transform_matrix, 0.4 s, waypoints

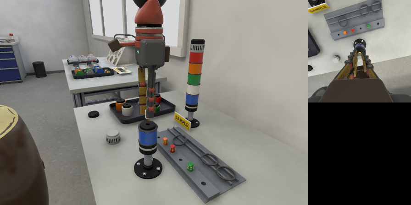R 416 -266 207, -1 1 -100, -56 -83 -1, 16. Camera 93 -549 405, 71 58 -39, 63 -77 1
matrix: 0.825 -0.565 -0.007 0.416 -0.565 -0.825 0.011 -0.266 -0.012 -0.006 -1.000 0.207; gripper: 0.016

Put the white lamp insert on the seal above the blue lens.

matrix: 0.824 -0.567 -0.004 0.414 -0.567 -0.824 0.010 -0.266 -0.009 -0.006 -1.000 0.205; gripper: 0.000
